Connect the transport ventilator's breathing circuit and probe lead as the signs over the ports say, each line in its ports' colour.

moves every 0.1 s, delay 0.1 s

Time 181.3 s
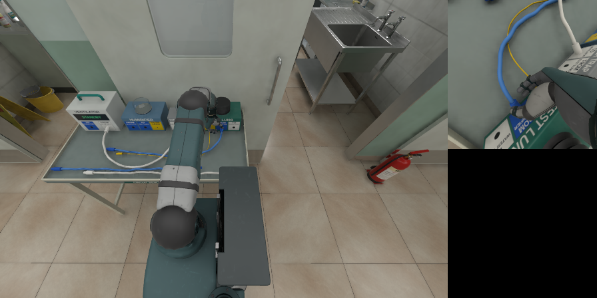C554 R491699433560577519422562497034t516522625i524571625m507572625e476589359 E410554

R503491457507521503500
R504498459508526504500
R504500463509526505500
R504502465509526505500
R505503467509526506500
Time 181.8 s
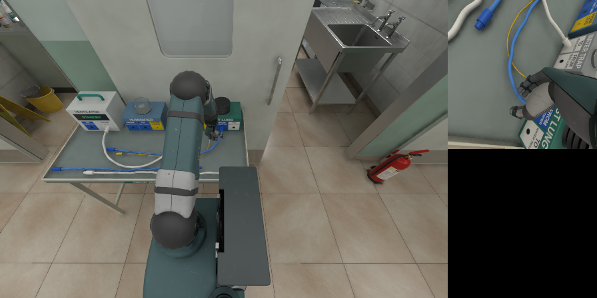C554 R492695414561579508423556531034t515522625i524571625m506571625e477568349 E410554

R505503468509526507500
R505502468509525507500
R505502467509525507500
R506502467510525508500
R506503468510525508500
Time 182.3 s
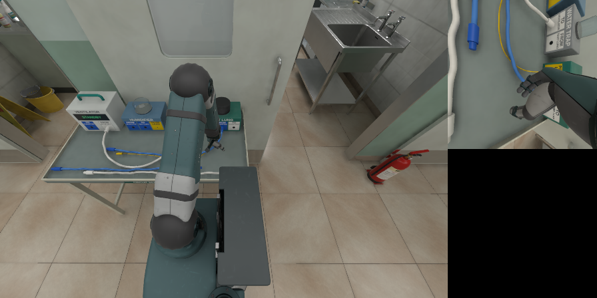C554 R494697395550586495445537575034t515522625i524571625m506571625e480560343 E410554

R506502468510524509500
R506502468510524509500
R507502468511524509500
R507503469510523509500
R506503471510522509500
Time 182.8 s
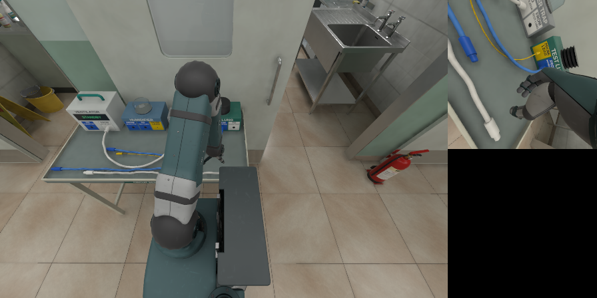C554 R496698379533594494479514597034t515522625i524571625m506571625e484557340 E410554

R505502475509519508500
R505502479507515506500
R504501485505510504500
R503501490503507503500
hold
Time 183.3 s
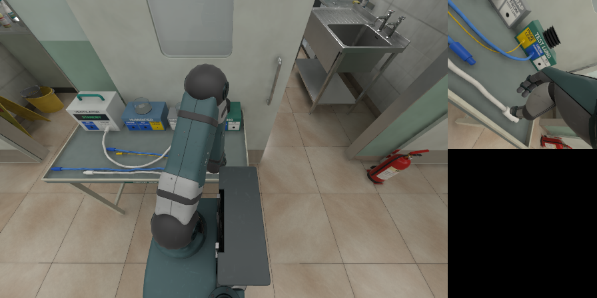C554 R497699369521598499504500600034t515522625i524571625m506571625e489559340 E410554

hold
R500500500500500500500
hold
B499500500
B492500500
B482500500
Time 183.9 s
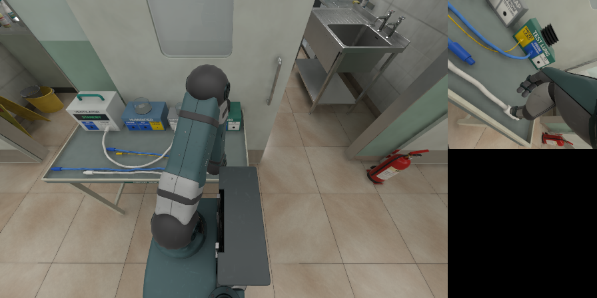C554 R498700367519598499507499600034t515522625i524571625m506571625e490559340 E410554

B476500500
B483500500
hold
hold
hold
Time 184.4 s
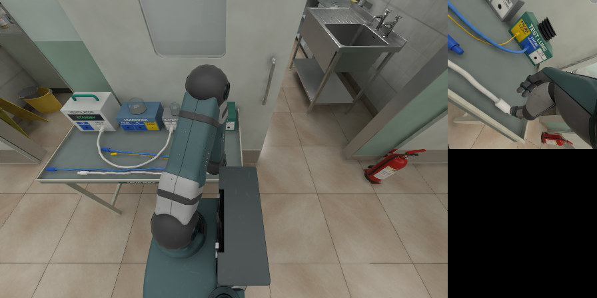C554 R498700367519598499507499600034t515522625i524571625m506571625e489559340 E410554

hold
hold
hold
hold
hold
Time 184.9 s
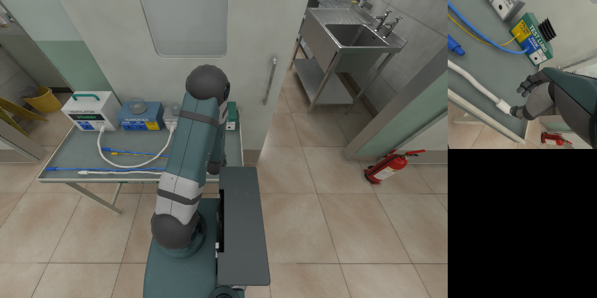C554 R498700367520598499507499600034t515522625i524571625m506571625e490559340 E410554

hold
hold
R500506499500498498500
R501514499501496497500
R501522499501495496500
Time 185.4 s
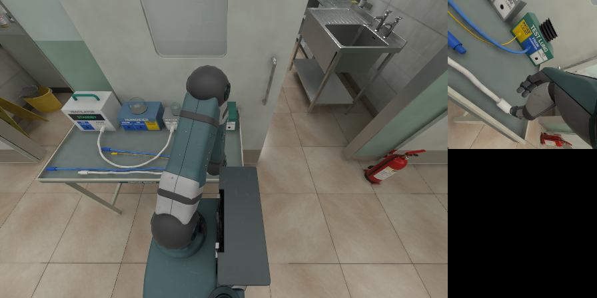C554 R498701367521598500505499600034t515522625i524571625m506571625e490560341 E410554

R501527499501495495500
R500527499
R500524499
R500517500
R500511500t500506500i500495500m500495500
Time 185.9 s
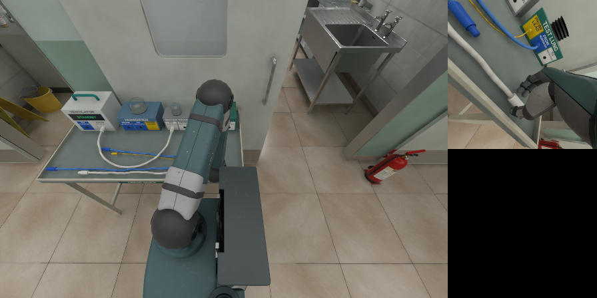C554 R498714367526597502500498600034t515522625i524571625m506571625e493574349 E410554

R500506500
Rt500506500i500495500m500495500
Rt500505500i500495500m500495500
R501503499t500505500i500494500m500495500
R501503498t500505500m500495500
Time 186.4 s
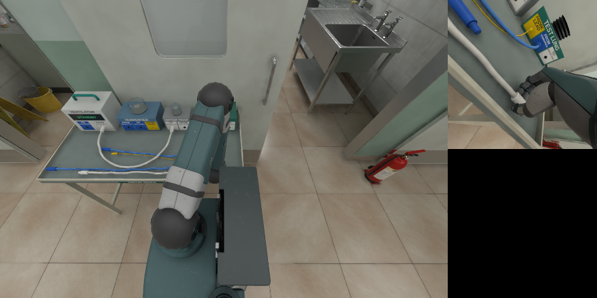C554 R498715367526597503500497600022t515530625i523568626m506565625e493577351 E410554

Rt500500499i500493500m500500499
Ri500493499m500501499
Ri500492499
Ri500492499
Rt500505499i500496499m500498500
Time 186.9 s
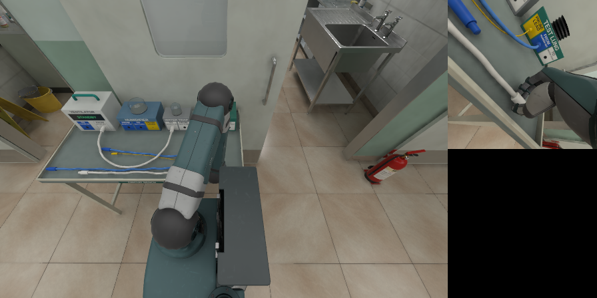C554 R498715368526597503500496600020t515529624i524563626m506565625e493577351 E410554

Rt501517495i499491496m500493497
Rt503527490i498486494m499488495
Rt503529488i497483494m499487494
hold
Rt503527489
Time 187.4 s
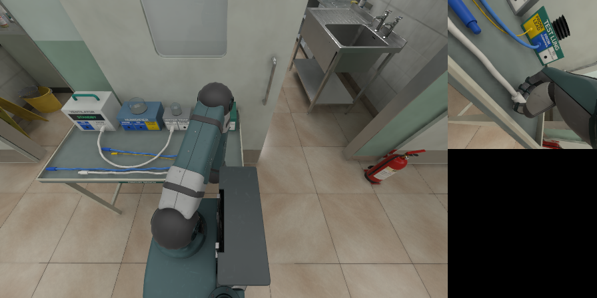C554 R498715367526597503500497600015t515532623i524562625m506563624e493577351 E410554

hold
hold
R502498499
R502492500
R501481502t503524491i498485495m500489496
R501471504500499500500t502519494i499488496m500492497
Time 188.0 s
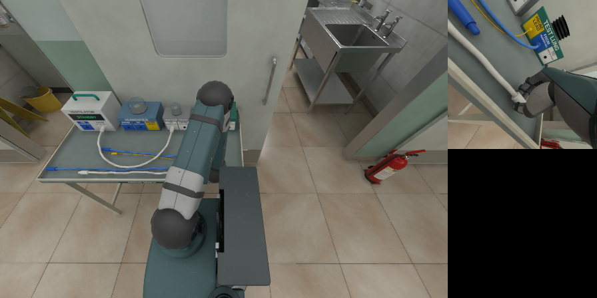C554 R499713367526597502500498600015t515532624i523562626m506563624e493576350 E410554

R500463509499497498500
R501459514497494497500
R501465519494490495500
R501475521493487493500
R501485523492485492500t503523491i498487495m500490496
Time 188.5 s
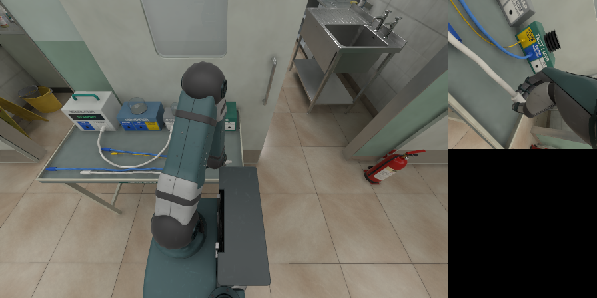C554 R499695374531595500489503599016t515532624i524562626m506563624e488557339 E410554

R501492523492484492500t503521492i498488496m500491497
R501496522493484492500t502520493i498489496m500492497
R502498521493484492500
R501500520493484493500
R501501520493484493500
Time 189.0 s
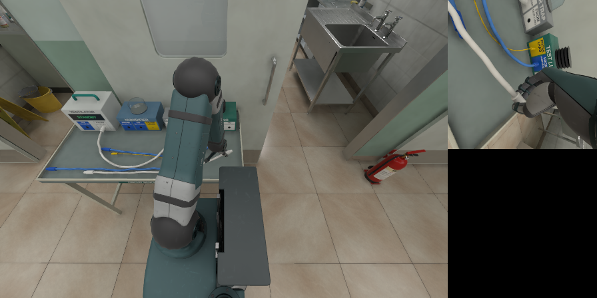C554 R501692385545589498464520591016t516532624i524562626m507563625e484553336 E410554

R501502520493484493500
R501502521493484493500
R501502521493484493500
R502501521493484494500
R502502520493484494500
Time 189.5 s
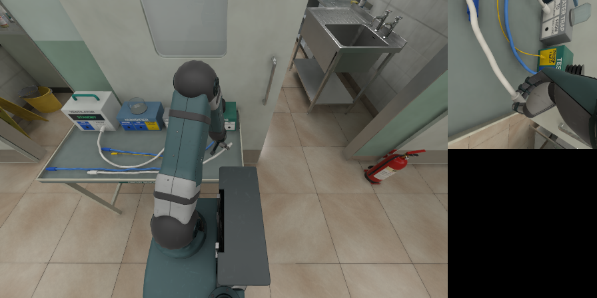C554 R502693396556583502443537574016t516532624i524562626m507563625e483557339 E410554

R502502520494483494500
R501502520494483494500
R502501520494483494500
R502501520493483495500
R502502520493483495500
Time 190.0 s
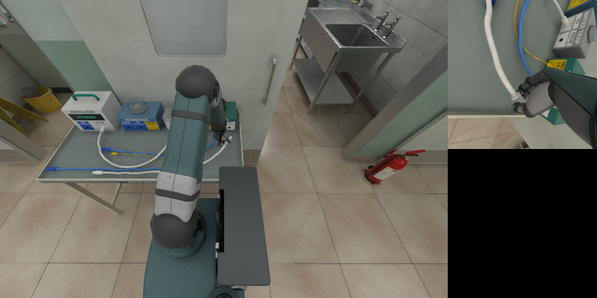C554 R504693406563577510430551549016t516532624i524562626m507563625e483562344 E410554

R502502521494483495500
R503503522494483495500
R503506523494482496500
R503509524494482496500
R503513526494483496500
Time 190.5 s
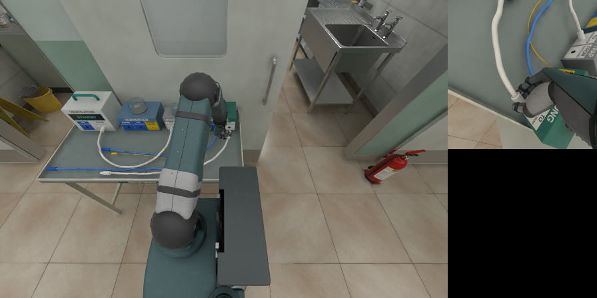C554 R506695418565573522424562519016t516532624i524562626m507563625e483569349 E410554

R503517527495485497500
R502522525496489498500
R501523520498493499500
R501519513
R500513508
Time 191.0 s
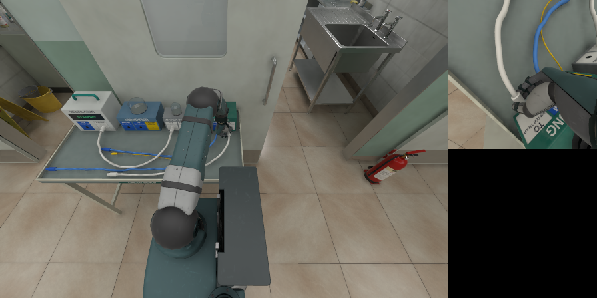C554 R507705430562573529424565499016t516532624i524562626m507563625e483585356 E410554

R500506504501499500500
hold
Rt503521492i498488496m499491496
R500500499500500500500t503524490i497486495m499489495
Rt503528488i497484494m499487494
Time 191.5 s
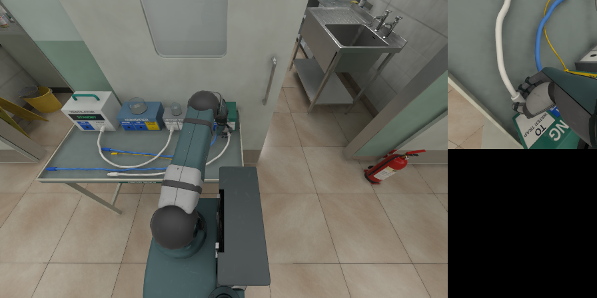C554 R507708432562572530425566499016t516532624i524562626m507563625e484589358 E410554

R500500500
hold
Rt502524490i498485494m500489495
Rt501519493i498488496m500492497
Rt502522492i498486495m499491496
Rt502525490i497485495m499489495
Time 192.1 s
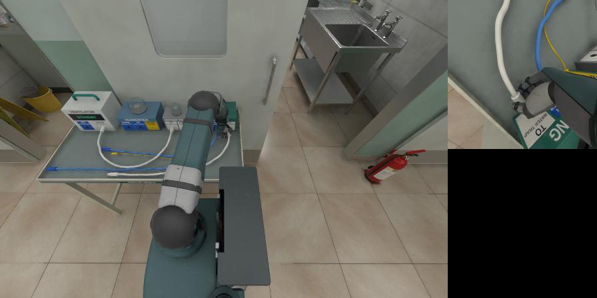C554 R507708432562572530424566499015t516532624i524562625m507563624e484589358 E410554

Rt503528488i497484494m499488494
R500500502501500500500
R501501505502500500500t502525491i498485495m500489496
R501502507503499499500t501519493i498488496m500493497
R501502508503499499500
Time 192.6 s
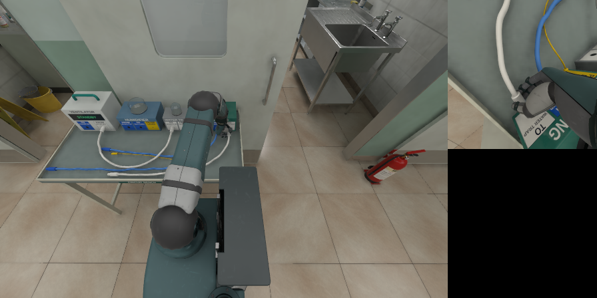C554 R507708433563572531425566500015t517532624i524562626m506563624e484589358 E410554

R501501508m499492497
R501500507
R500500505
R500500503
R500500504t500518494
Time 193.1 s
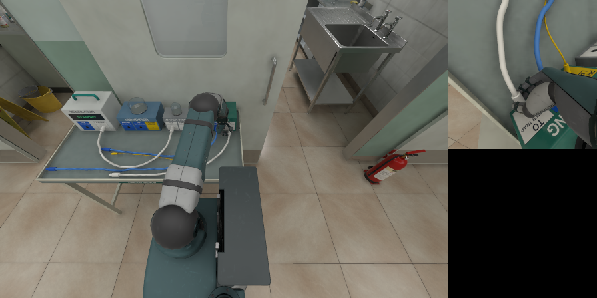C554 R507708437563570533425566501015t517532624i523563626m506563625e484592358 E410554

R500500504
R500500504
R500499505t499522492i498486495m500491496
Rt499525490i498484494m500490495
Rt499527489i498482494m500488495
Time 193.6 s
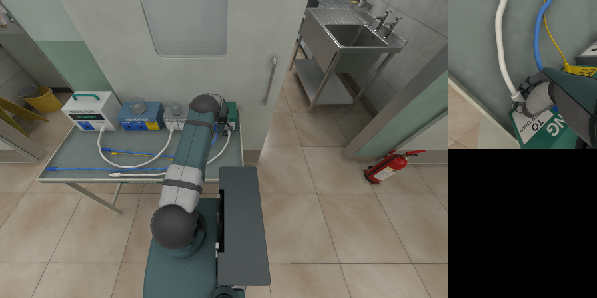C554 R507709438563571533425566501015t518532624i523563626m506562624e484593359 E410554

hold
Rt498527489m499489495
hold
R500499500
R500499496
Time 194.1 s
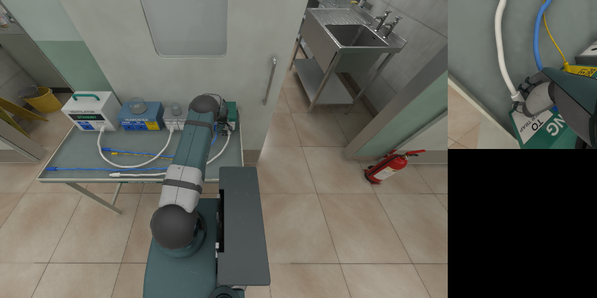C554 R507709438563571533425566501015t518533624i525563626m507562624e484593359 E410554

R501499496499498500500
R501499497497496499500
hold
R500500501t499520492i497487495m500491496
R500500502499500500500t499520493
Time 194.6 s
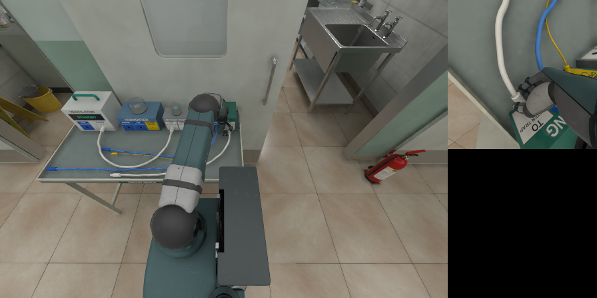C554 R507708437562571534425567497015t516533624i524562626m506563624e484592358 E410554

R500500503t500523491i498486495m499489496
R500500505t501526490i498485495m499488495
R499500505500499500500t501520493i498489496m499492496
R499500505t500522492i498487496m499491496
Rt500525490i498486495m499489495
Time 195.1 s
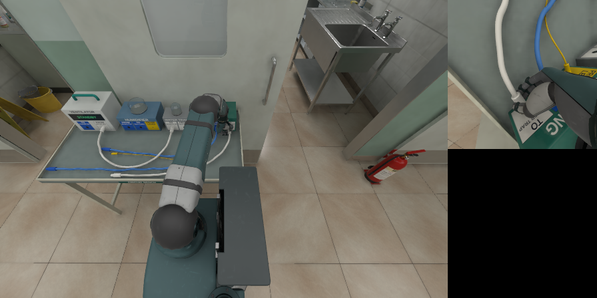C554 R507708438562571533425566496015t516532624i524562626m506563624e483594359 E410554

Rt500528488i497484494m500488495
Ri497484494m500488495
Rt501532485i497481492m499486493
R501499505t503539479i496477490m498482491
R502498508t503540478m498481490
R502497510i497476489
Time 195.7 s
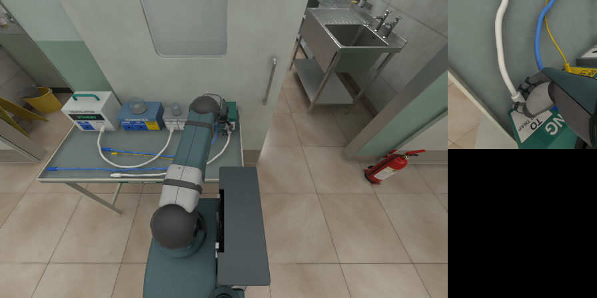C554 R507709439562571533425566496014t516533623i523562626m506563624e484595359 E410554

R503497510i500474489
R504496512
R504498512t500539479i491477490
R505498513501501500500
R505498515t502540477i491478490
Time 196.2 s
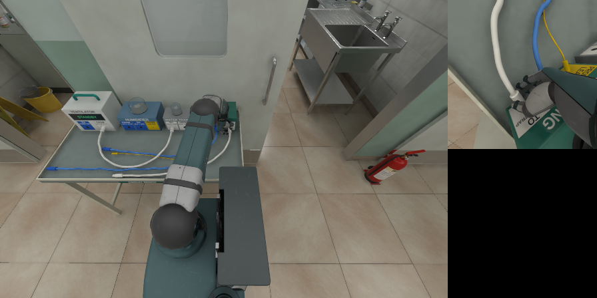C554 R508708442562572533425566495014t519533623i530562625m503563624e484598361 E410554

R505497515
R505497511
hold
hold
R502499503t500534482i491477491m502482493
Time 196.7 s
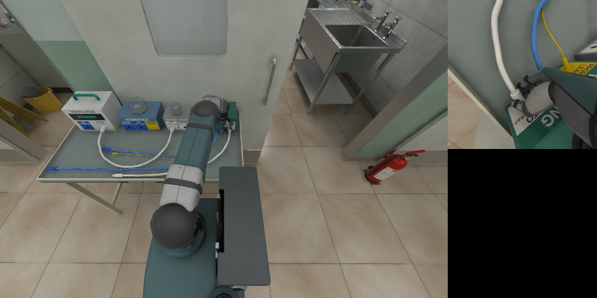C554 R508708443562572532425566495013t521535623i530564626m503564623e484600361 E410554

R500500498502500500500t499531485i491479492m503484494
R500500496t499530486i491480493
R500500496501500500500t500528487m501485494
Ri495481493
Rt502527488
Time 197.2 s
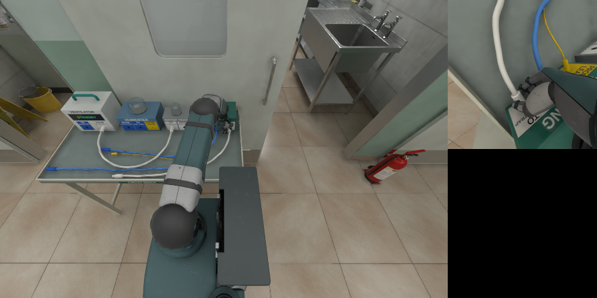C554 R508708442562571534425567496015t518534623i524564626m506564624e483597359 E410554

Ri498482494m500485494
Ri498483494m500486494
Rt502521492i498487496m500489496
Rt500507498i498496499m500496499
Rt500499500i499501500m500501500
Rt500497500i499503500m500503500
R500498499t500496500i499505500m500505500
R497495498t499490500i499508499m501509500
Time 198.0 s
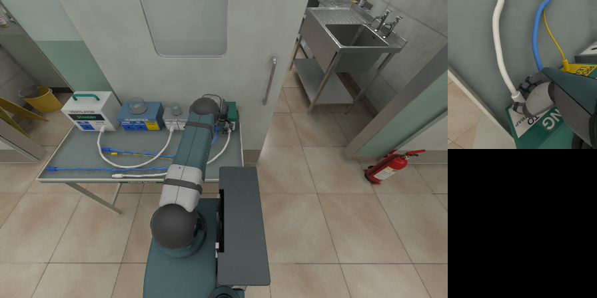C554 R508708441562571534425567496020t517531624i524567626m505567625e483596359 E410554

R494492496500499500500i500506499
R489486491500498500500t498494500i500502499m501504500
R485481483t499498501m501503501
R484476472500501501500m501504501
R486475464501505502500i500499500m501501500
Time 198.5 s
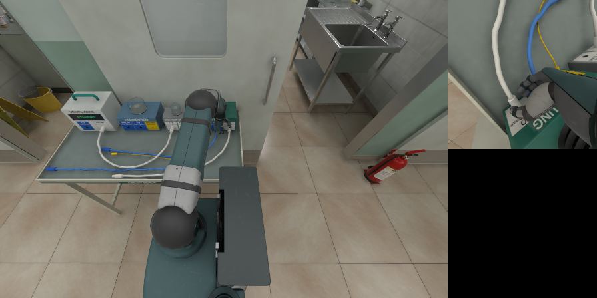C554 R503701436561571535425567495035t516522624i524572625m506573625e482588358 E410554

R481481460503513504500m500498500
R472490461505521507500
R466497464507525509500
R465501468507526510500
R466502470507526511500
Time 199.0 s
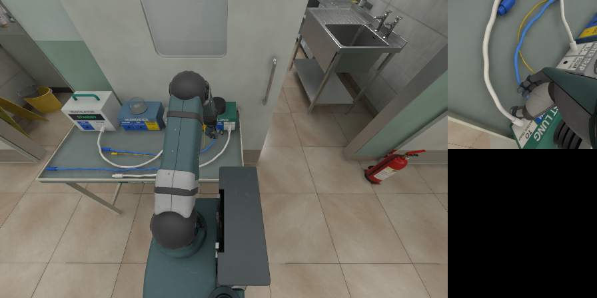C554 R491695417563575522422558525034t515522625i524571625m506572625e476568349 E410554

R465502471506526512500
R465502471506525513500
R466502471506524513500
R466501470506524514500
R466501470506524515500
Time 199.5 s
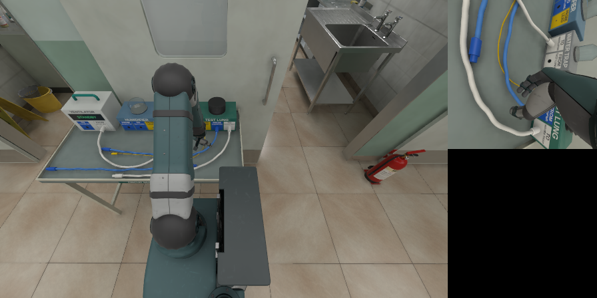C554 R473696401551586506432536564034t515522625i524571625m506572625e469561344 E410554

R466502470505524516500
R466503469505523517500
R466502469505522518500
R466502469504521518500
R466502468503521519500
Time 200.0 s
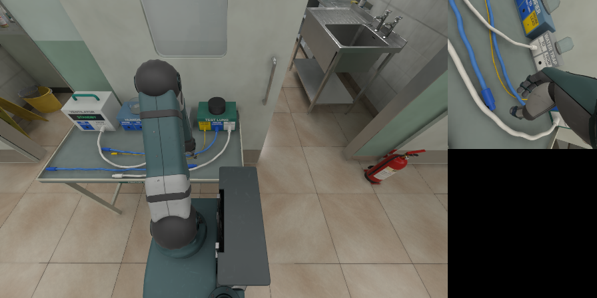C554 R455698385524597499457512590034t515522625i524571625m506572625e461557341 E410554

R466503468502520520500
R467503469502519521500
R469503470501517520500
R473503474501514518500
R477503478500511516500
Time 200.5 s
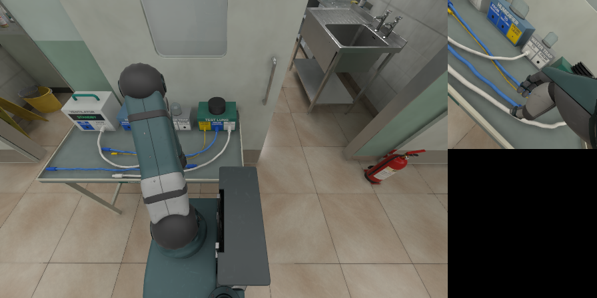C554 R438699369489599500487498599034t515522625i524571625m506572625e452559341 E410554

R483502484500508512500
R488501489499505508500
R494501494
hold
R499500499500500500500
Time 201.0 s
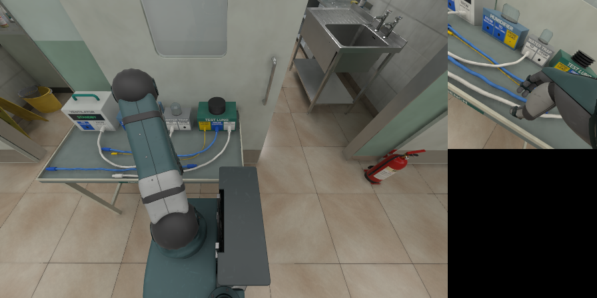C554 R431700363474596502498497600034t515522625i524571625m506572625e446563342 E410554

hold
hold
B506500500
B517500500
B530500500
B541500500
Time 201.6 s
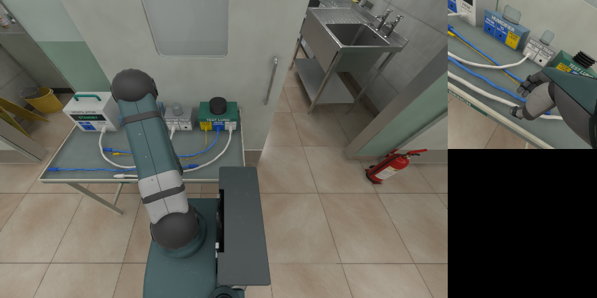C554 R430699363473596502498497600034t515522625i524571625m506572625e446563342 E410554

B551500500
B559500500
B565500499
B569500499
B569500499
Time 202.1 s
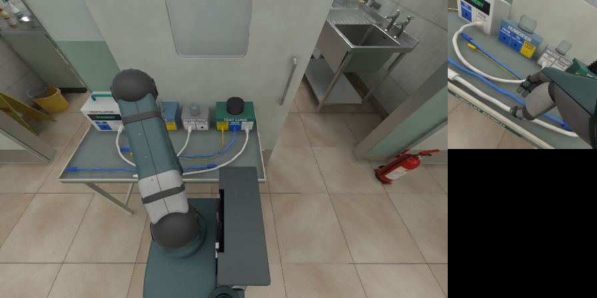C554 R430700363474596502498497600034t515522625i524571625m506572625e449563342 E410554

B566500500
B562500500
B556500500
B548500500
B537500500
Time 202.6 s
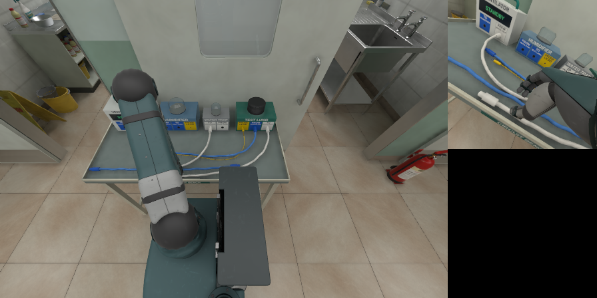C554 R431700363474596502498497600034t515522625i524571625m506572625e446563342 E410554

B525500500
B512500500
hold
R501500500
hold
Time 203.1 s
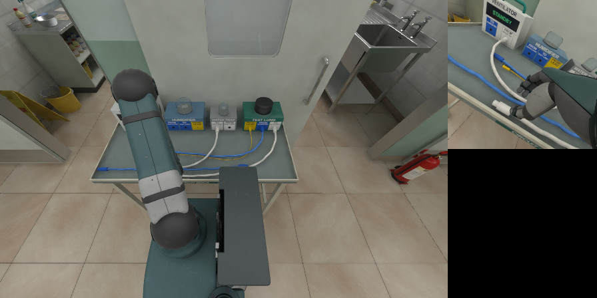C554 R431700363474596502498497600034t515522625i524571625m506572625e446563342 E410554

hold
hold
hold
hold
R496505501500500501500t500504500i500496500m500495500
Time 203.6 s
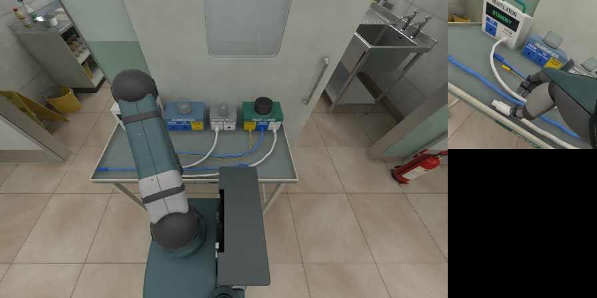C554 R430700363474596502498497600034t515522625i524571625m506572625e445563342 E410554

R492511501500500502500
R487516502501500503500t500504499i500499500m500498499
R486518502501500504500t501513497i499495499m500495498
R488518501501500504500t500505499i500498500m500498500
R492517501t500510498i500495499m500494499
